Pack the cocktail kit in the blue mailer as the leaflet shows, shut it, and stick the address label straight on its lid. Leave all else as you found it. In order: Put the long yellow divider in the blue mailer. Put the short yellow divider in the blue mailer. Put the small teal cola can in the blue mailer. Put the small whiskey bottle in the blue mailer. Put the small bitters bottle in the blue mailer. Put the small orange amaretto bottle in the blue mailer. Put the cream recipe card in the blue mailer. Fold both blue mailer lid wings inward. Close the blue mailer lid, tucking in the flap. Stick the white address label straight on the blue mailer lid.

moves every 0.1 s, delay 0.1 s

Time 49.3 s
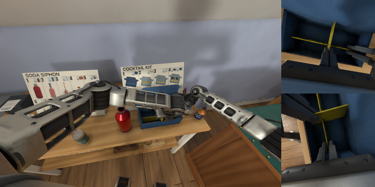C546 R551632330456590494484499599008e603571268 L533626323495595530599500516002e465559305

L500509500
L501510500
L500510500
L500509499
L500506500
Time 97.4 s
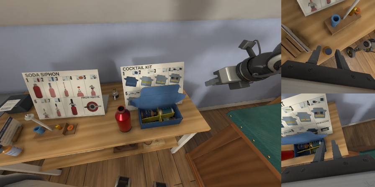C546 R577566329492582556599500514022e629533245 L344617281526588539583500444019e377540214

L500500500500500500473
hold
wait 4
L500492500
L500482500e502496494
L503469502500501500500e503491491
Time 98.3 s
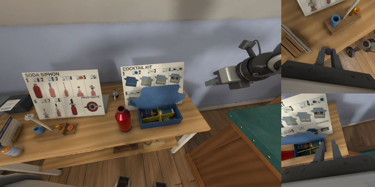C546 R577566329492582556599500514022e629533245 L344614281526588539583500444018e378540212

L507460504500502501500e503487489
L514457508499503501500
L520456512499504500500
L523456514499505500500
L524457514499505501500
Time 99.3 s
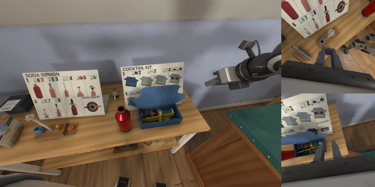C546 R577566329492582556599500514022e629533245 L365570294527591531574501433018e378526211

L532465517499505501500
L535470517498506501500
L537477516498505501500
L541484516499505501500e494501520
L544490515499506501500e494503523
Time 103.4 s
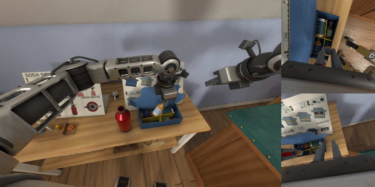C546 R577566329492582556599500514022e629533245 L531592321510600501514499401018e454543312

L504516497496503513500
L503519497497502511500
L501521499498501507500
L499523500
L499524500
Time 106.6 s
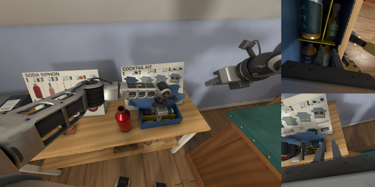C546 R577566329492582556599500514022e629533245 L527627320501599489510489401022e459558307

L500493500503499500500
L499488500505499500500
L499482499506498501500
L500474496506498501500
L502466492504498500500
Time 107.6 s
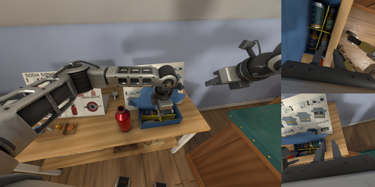C546 R577566329492582556599500514022e629533245 L518597317502600501523501403032e447544312

L455479510500488497500
L455480510500489498500
L455482509500489498500
L454483508501489498500
L452484507501489498500
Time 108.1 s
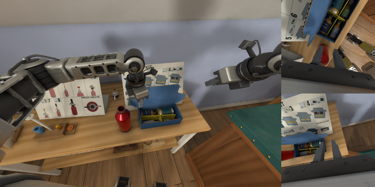C546 R577566329492582556599500514022e629533245 L492587322507600504544500410032e420540308

L452485506501489498500
L452486505501490498500
L452488503501490499500
L452491501501489499500
L452494499501489498500
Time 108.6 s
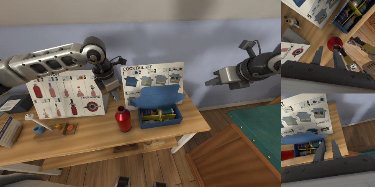C546 R577566329492582556599500514022e629533245 L468580324510599508560500420032e396536294

L451495497501489498500
L450497494502489498500
L450499493502489499500
L450500493502489499500
L450500492502489499500
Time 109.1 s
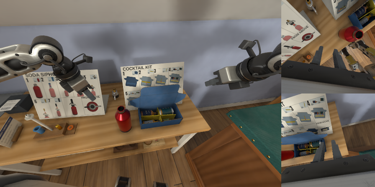C546 R577566329492582556599500514022e629533245 L438579321511598514577501436032e378533269

L450500492502488498500
L451500492502488498500
L450500492502489499500
L450500492502489499500
L449500492502488499500
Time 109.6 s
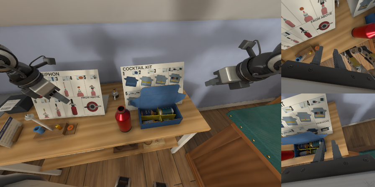C546 R577566329492582556599500514022e629533245 L410579316510597521589500455032e372526242

L450500492502488499500
L450500491503488499500e503494468
L449500491503488499500
L449500492503487500500
L450501492502487500500
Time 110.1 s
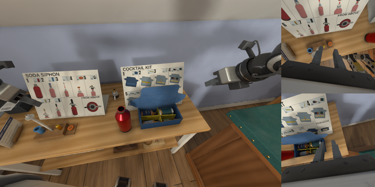C546 R577566329492582556599500514022e629533245 L384579312507596527597500475032e374523225

L451502491503488500500
L451505489503487500500e503502487
L452510488503486500500
L453514487503486500500
L454517485503486501500
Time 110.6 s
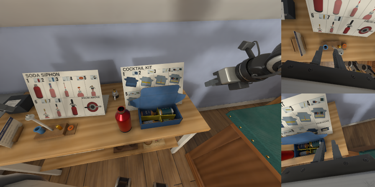C546 R577567329492582556599500514022e629533245 L357584306500594533600500500032e375523218

L456519484504486501500
L457522484504486501500
L457523484504485501500e500508498
L459524485503485501500
L462523486503486501500
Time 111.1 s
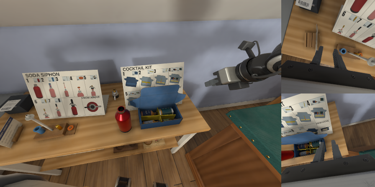C546 R577566329492582556599500514022e629533245 L333596297489592538596500528032e375525217

L472518489502490501500
L482511493501494501500
L492505497501497501500
hold
hold
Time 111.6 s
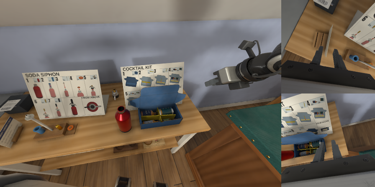C546 R577566329492582556599500514022e629533245 L325601294484590539592500538032e375527219

hold
L499505502
L498512506500500501500
L498522511499500502500
L498531514
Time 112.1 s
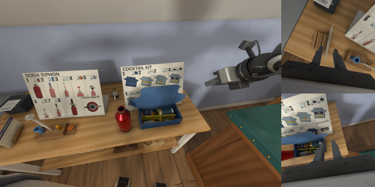C546 R577566329492582556599500514022e629533245 L324609297482591539592502538032e374528223

L497532514499500502500
L496528512
L497522509
L497516507
L497511505
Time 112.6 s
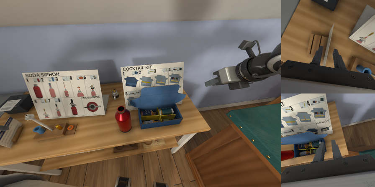C546 R577566329492582556599500514022e629533245 L322621303481590538592504538032e372532236

L498507503
hold
hold
hold
hold
L500500500500500500468
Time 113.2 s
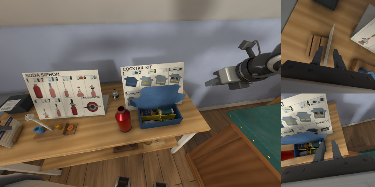C546 R577566329492582556599500514022e629533245 L322623303481590538592504538032e372532238

hold
hold
hold
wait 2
R495500500501497503509 L500493501
R488499501501493508500 L501484501
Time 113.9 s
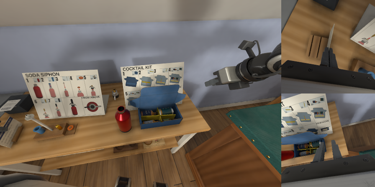C546 R577566329490582557599501516031e629533244 L322622304481590538592504538000e372532237

R479499501501489514500 L503472500e501497481
R472499501500485519500 L506461501501501499500
R469498501499482522500 L517457504502504497500
R468497501498481523500 L529459507503507495500
R468496500497482523500 L535459508505507494500
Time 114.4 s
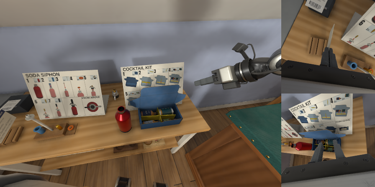C546 R561566330447571546584535542031e629536244 L329602305486590542594499533000e373529225

R468496499496482522500 L536459508505508494500e505497479
R468495498494482522500 L536460508505508494500e505500482
R469496498492482522500 L536460509505508494500e504499487
R470496498491482521500 L537460509504508493500e503500491
R471495497490481520500 L538462508504509493500
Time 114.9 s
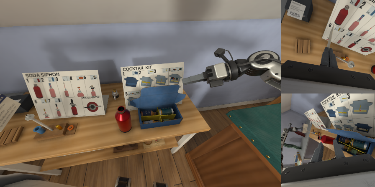C546 R544563329412544514544569558031e623545256 L349579309502587550597487519000e376527215

R472494497489482519500 L539465509505509493500
R474495497488483517500 L541469509505509492500
R481497498490487512500 L545474509504510491500
R488498499494492508500 L547478509504511491500
R494499499 L550482510505511490500e498507504
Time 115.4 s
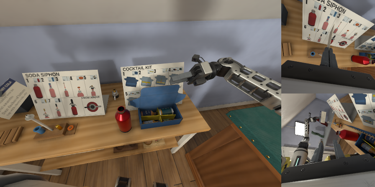C546 R532561328403517482506586550031e612554270 L375562314527579555595470497000e376527214

R498499500499499501500 L552485509504511489500e498509506
R500500500 L553489509504512489500
L554492510504512489500
L555493510503512489500
L555493509503512489500
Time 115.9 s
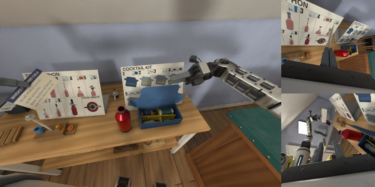C546 R532561328403517482505587550031e611554271 L402557319551569552586454476000e375530219

L555495508502512489500e496506519
L554496508502512488500
L554496509501512488500
L554498508500512489500
L554500508500512489500
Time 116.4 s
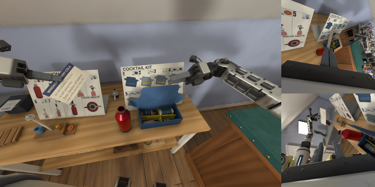C546 R532561328403517482506587550031e611554270 L435554324577552536564437456000e372531233

L554500508500512488500
L553501507499512488500
L552501507499512488500
L552502507499511489500
L552503507498511489500
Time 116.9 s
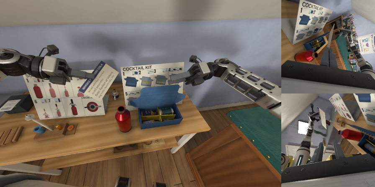C546 R532561328403517482506587550031e611554270 L465555328593534516537424446000e374530256

L552503507497511489500
L552505507497512489500e521505551
L551506507497512489500e526507550
L550506508496511490500e531515547
L549506507495511490500e535518544
